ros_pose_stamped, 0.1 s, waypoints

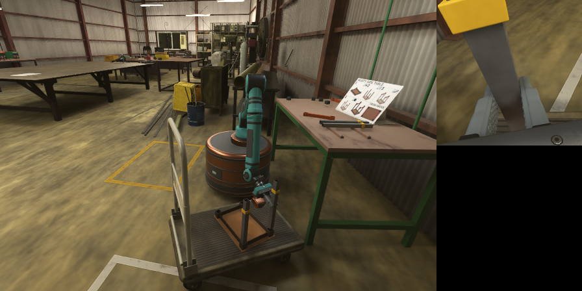R 140 -847 418, 47 -81 -34, -86 -50 0, 25. Base. Camera -163 -1858 1214, -1 91 -40, 100 1 1
pose: {position: {x: 0.1398, y: -0.8471, z: 0.4180}, orientation: {x: 0.711, y: -0.408, z: 0.496, w: 0.286}}
gripper: {position: 0.0246}
base: {forward: 0.0000, left: 0.0000, turn_left: 0.000}

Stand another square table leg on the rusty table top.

pose: {position: {x: 0.1385, y: -0.8470, z: 0.4161}, orientation: {x: 0.710, y: -0.408, z: 0.497, w: 0.286}}
gripper: {position: 0.0000}
base: {forward: 0.0001, left: -0.0001, turn_left: 0.000}
